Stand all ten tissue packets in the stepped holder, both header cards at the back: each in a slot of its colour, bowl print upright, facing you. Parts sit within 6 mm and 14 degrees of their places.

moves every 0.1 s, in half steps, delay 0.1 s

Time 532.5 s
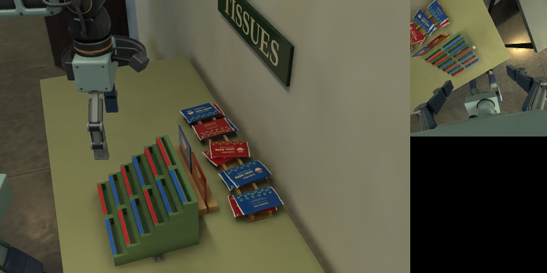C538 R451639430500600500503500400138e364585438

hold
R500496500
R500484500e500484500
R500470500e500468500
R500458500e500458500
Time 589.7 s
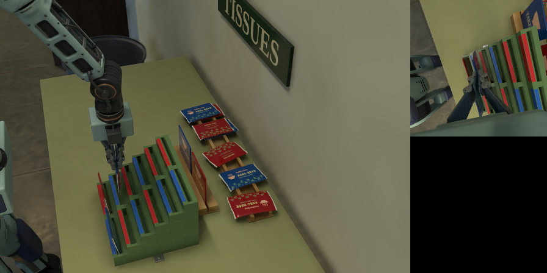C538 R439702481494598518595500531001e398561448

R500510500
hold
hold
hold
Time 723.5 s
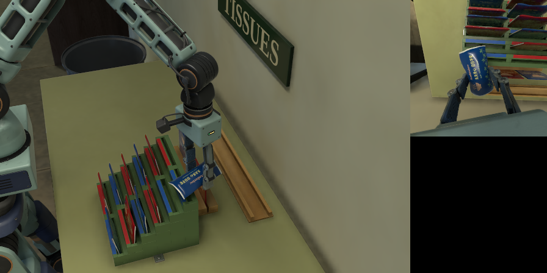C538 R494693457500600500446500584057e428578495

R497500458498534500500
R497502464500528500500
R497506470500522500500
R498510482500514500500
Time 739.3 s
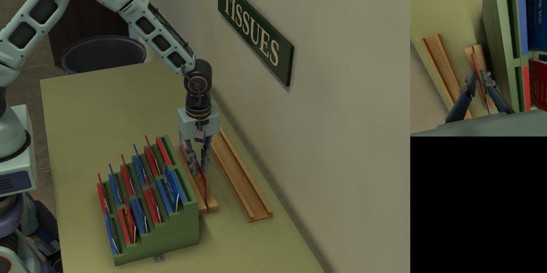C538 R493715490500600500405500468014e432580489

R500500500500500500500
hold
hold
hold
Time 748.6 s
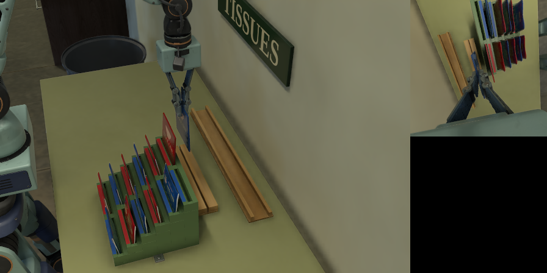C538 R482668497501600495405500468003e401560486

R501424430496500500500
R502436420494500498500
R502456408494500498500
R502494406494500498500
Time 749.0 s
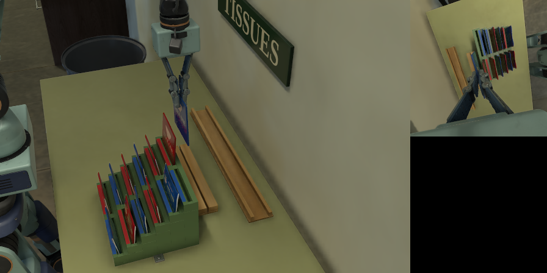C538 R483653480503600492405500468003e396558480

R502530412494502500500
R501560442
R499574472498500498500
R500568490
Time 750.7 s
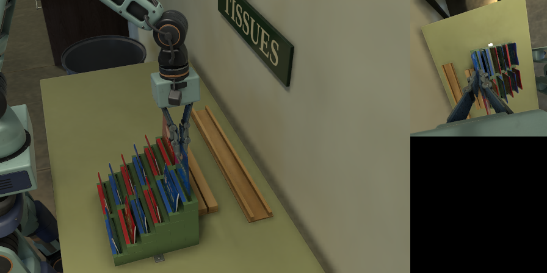C538 R483676463503599489405500468003e406561480

R502516492512500504500
R504512490514500504500
R504512490512500502500
R504516494506500502500
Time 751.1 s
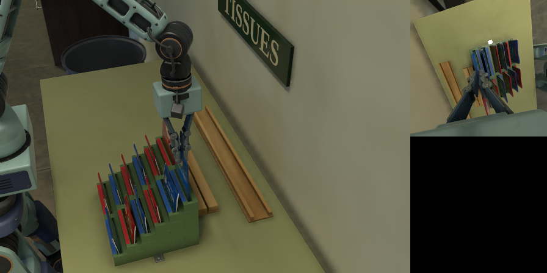C538 R484680461500600497405500468003e410563478

R502520496
R500518498
R498512498
R500506498
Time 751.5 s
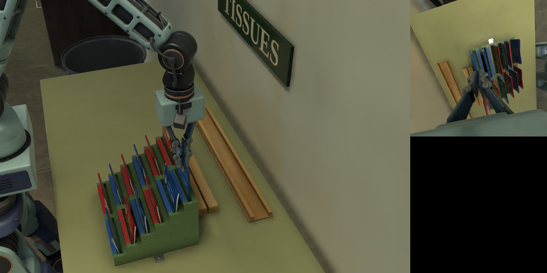C538 R484683461500600499405499468003e412564478

hold
hold
hold
R500500500502500500510
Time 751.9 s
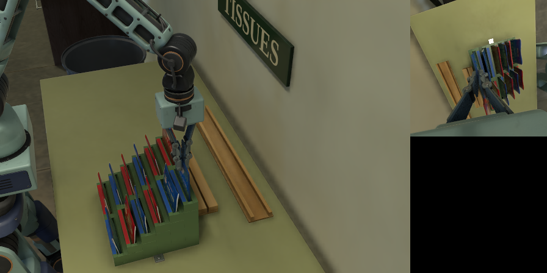C538 R484684460500600499405499468003e413564478

R500500500502500500508
hold
hold
R500492500
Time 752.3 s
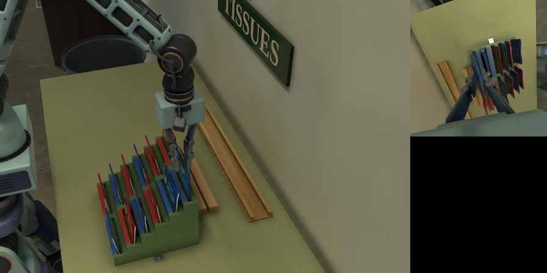C538 R484684460500600500405500468014e413564477

R500480500
R500456498
R500432494
R501424474500500500540
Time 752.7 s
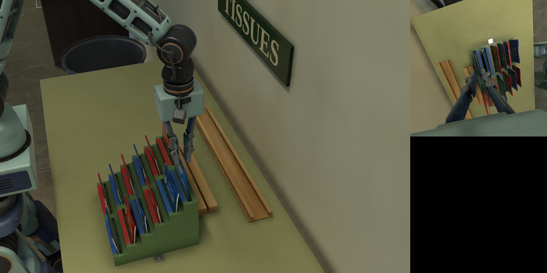C538 R484675460500600500405500468014e408562477

R507432446500500500540
R510454422500500502540
R514472410500500502540
R514482406500500500537
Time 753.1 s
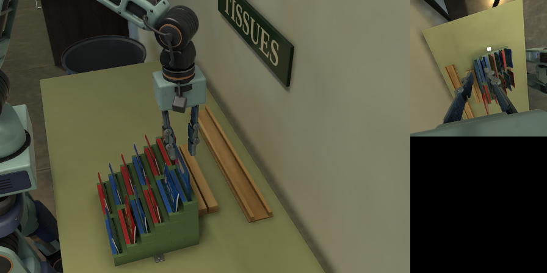C538 R486663445500600500405500468046e408562473

R512482402
R510484412
R510488426
R509490446
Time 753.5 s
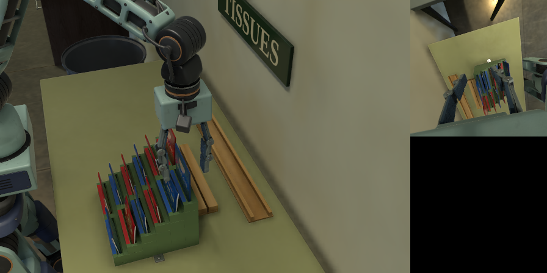C538 R489660425500600500405500468070e414565466

R505494466
R502496482
R502498492
hold
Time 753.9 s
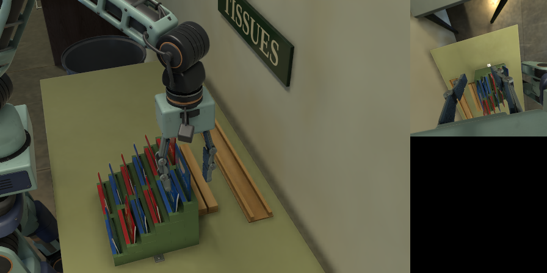C538 R489659420500600500405500468070e416567465

hold
hold
hold
hold
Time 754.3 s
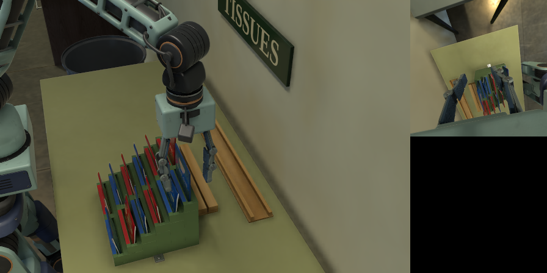C538 R489659420500600500405500468070e416567465

hold
hold
hold
hold
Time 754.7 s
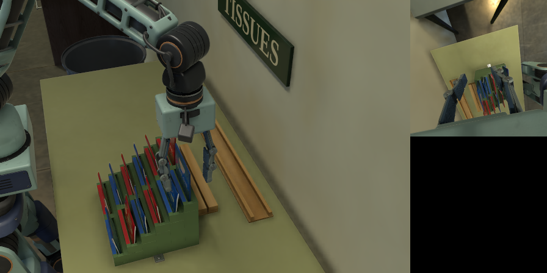C538 R489659420500600500405500468070e416567465

done
